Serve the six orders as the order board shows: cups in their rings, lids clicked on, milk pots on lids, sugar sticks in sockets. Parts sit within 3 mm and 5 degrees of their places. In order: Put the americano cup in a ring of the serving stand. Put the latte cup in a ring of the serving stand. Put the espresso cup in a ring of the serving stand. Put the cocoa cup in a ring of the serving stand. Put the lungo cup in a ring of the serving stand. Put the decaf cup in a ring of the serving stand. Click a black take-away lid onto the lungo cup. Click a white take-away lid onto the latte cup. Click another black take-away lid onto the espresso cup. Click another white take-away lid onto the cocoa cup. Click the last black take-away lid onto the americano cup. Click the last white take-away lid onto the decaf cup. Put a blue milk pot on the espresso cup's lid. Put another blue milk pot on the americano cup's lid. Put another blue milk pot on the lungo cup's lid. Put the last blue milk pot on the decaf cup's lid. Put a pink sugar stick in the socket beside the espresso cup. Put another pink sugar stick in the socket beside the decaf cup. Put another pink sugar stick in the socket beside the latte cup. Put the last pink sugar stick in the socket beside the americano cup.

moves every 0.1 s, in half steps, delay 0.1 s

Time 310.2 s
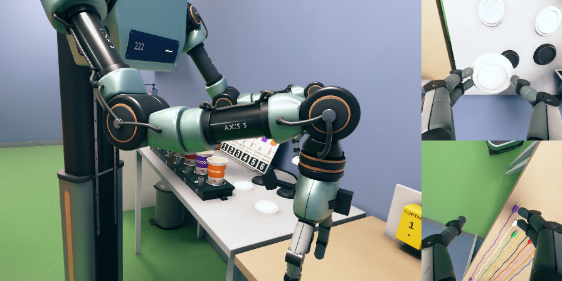C514 R542568342500600500555500583090t500445645i512553647m488553646e470523375 L591569493500600500457500590064t500542645i512460647m488460647e517526518

B496492557
B495492565
B494491573
B493490578
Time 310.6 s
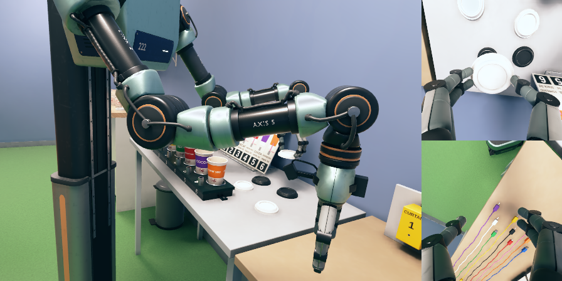C514 R557568358500600500542500591090t500445645i512553647m488553646e480523379 L582569515500600500444500583064t500542645i512460647m488460647e504526528

B493489580
B494490580
L498496499 B494490576
B494491570
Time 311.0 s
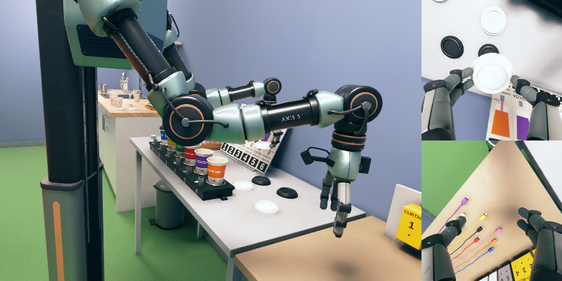C514 R572567386500600500521500598090t500445645i512553647m488553646e493523389 L561569544500600500427500568064t500542645i512460647m488460647e483526539

B495492563
B496493553
B497495541
B498497527
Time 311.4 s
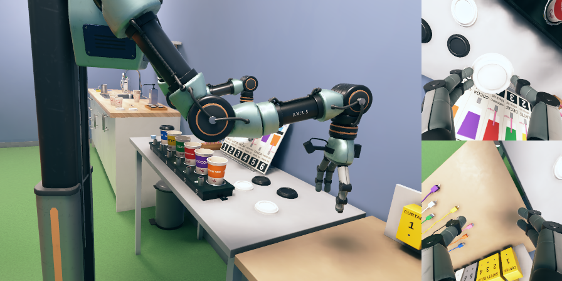C514 R580567410500600500502500600090t500445645i512553647m488553646e502523399 L541568563500600500416500554064t500542645i512460647m488460647e465526545

B499499512
B500499508
B502499515
B504498529
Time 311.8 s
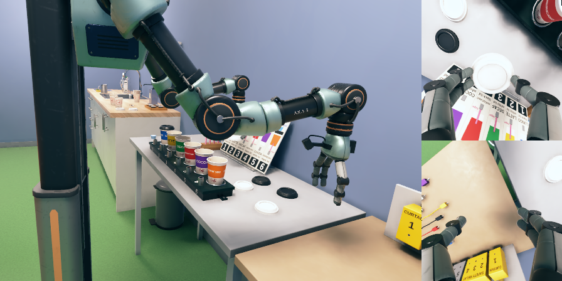C514 R582567417500600500497500600090t500445645i512553647m488553646e505523402 L535569568500600500413500549064t500542645i512460647m488460647e459526546

B506498543
B508497554
B509497564
B510496572
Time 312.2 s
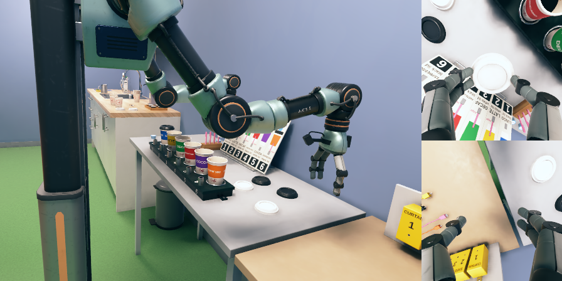C514 R587568434500600500486500599090t500445645i512553647m488553646e512523411 L523568579500600500408500539064t500542645i512460647m488460647e451526549

B510496576
B511496581
B511496579
B511496576
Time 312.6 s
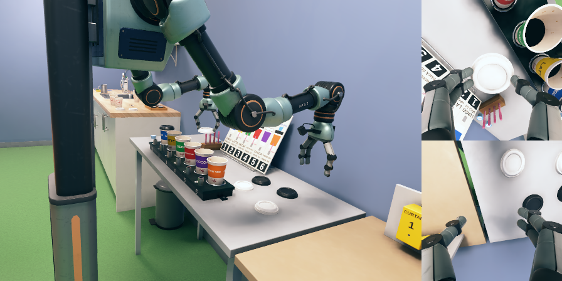C514 R591568469500600500465500594090t500445645i512553647m488553646e523523430 L498568597500600500402500518064t500542645i512460647m488460647e434526551

B510496571
B509497563
B507498553
B506498542
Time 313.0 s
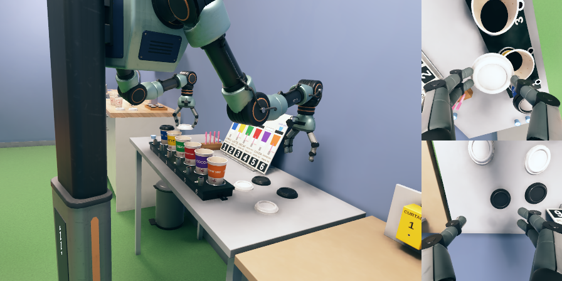C514 R588568503500600500446500584090t500445645i512553647m488553646e530523450 L470569608500600500400500497064t500542645i512460647m488460647e417526551

B504498529
B502499517
hold
hold
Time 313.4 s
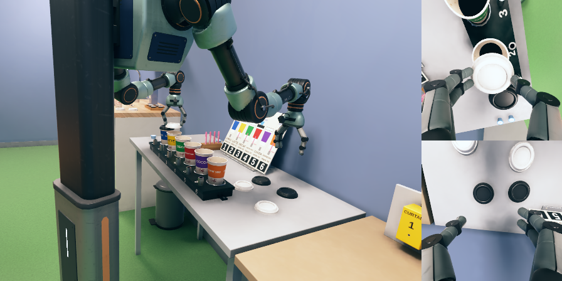C514 R584567518500600500439500579090t500445645i512553647m488553646e531523460 L457569612500600500401500488064t500542645i512460647m488460647e410526549

hold
hold
hold
L507502478
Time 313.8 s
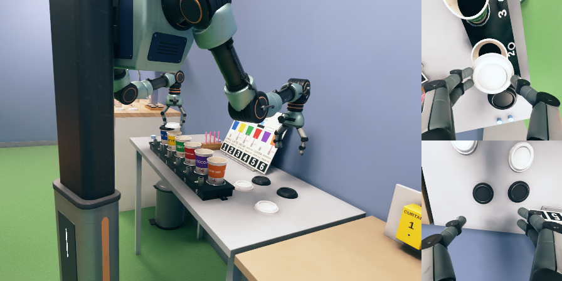C514 R584567517500600500439500579090t500445645i512553647m488553646e531523460 L457568611500600500401500488064t500542645i512460647m488460647e410526549

L514506458
L514516461
L507522478
L502518491
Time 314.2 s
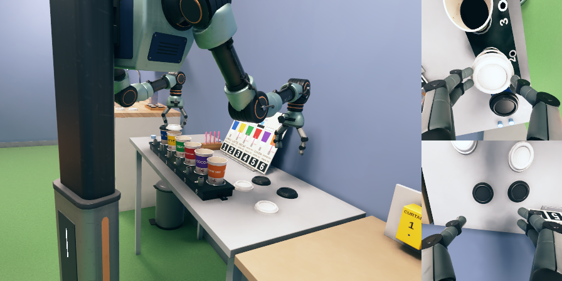C514 R585567518500600500439500579090t500445645i512553647m488553646e531523460 L459570606500600500401500488064t500542645i512460647m488460647e410529545

L500508497
hold
hold
L497504498
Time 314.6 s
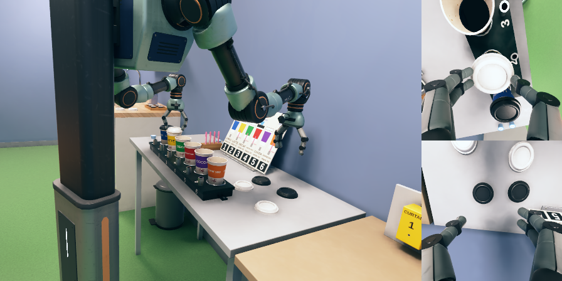C514 R585568518500600500439500579090t500445645i512553647m488553646e531523460 L460573605500600500401500488064t500542645i512460647m488460647e411529544

L497510498
L497516498
L500518497
L500524497
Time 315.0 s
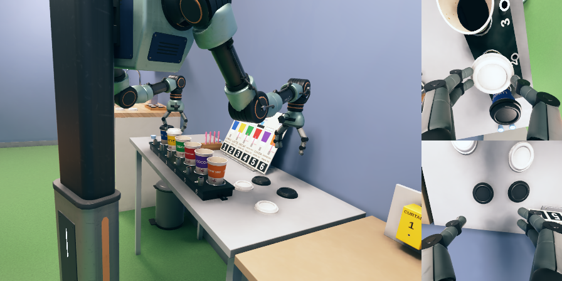C514 R585567517500600500439500579090t500445645i512553647m488553646e531523460 L460575605500600500401500488064t500542645i512460647m488460647e410529543

L498528499
L498528499
L498528499
hold
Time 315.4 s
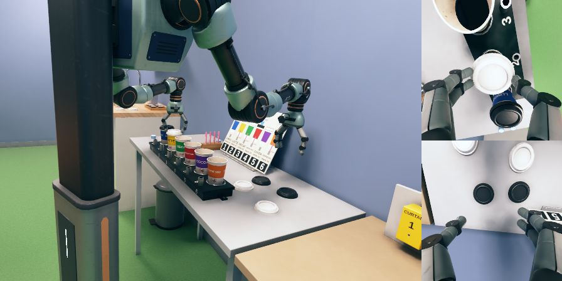C514 R584567517500600500439500579090t500445645i512553647m488553646e531522460 L460577605501600501401501488065t500543645i512461646m488461646e411529543

hold
hold
L497514498
L495504496
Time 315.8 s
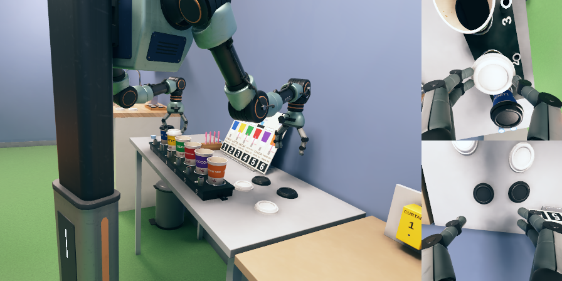C514 R584567517500600500439500579090t500445645i512553647m488553646e531522460 L460577605500600501401501488065t500544645i512461645m488462646e411529543

L497498498
L498492496
L499492494
Li500508500
